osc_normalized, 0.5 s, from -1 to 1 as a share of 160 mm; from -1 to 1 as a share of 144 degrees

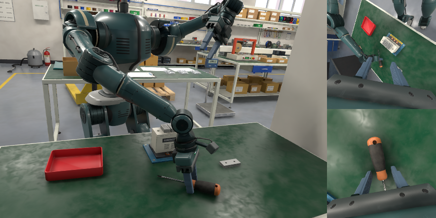R 612 -99 16, 23 13 -96, 50 -86 1, 52. L 419 128 393, -1 -57 -82, -1 82 -57, 50. Base. Camera 960 -567 470, -69 63 -35, 65 75 8

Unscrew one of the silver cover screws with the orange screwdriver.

[0.000, 0.000, -0.003, 0.000, 0.000, 0.000, 0.95, 0.000, 0.000, 0.000, 0.000, 0.000, 0.000, 0.08, 0.000, 0.000, 0.000]
